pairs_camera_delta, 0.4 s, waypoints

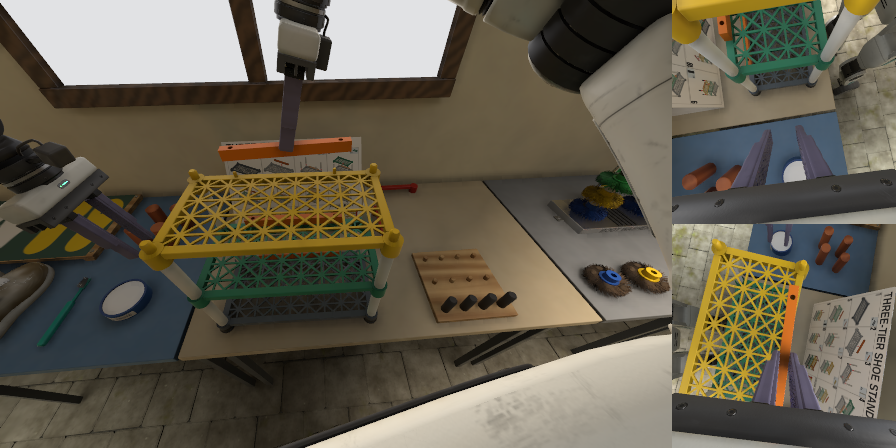R -89 -151 405, -25 68 69, -13 -73 67, 15. L -411 41 463, 26 65 71, 6 73 -68, 38. Base. Head -15 47. Camera 585, 0 -68 -73

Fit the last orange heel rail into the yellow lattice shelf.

R: position x=-13 y=+13 z=+17 rotation rx=-0.2 ry=+2.7 rz=+3.5 grip=-15 | L: position x=+0 y=+0 z=+0 | base forward=+0 left=+0 turn_left=+0.0
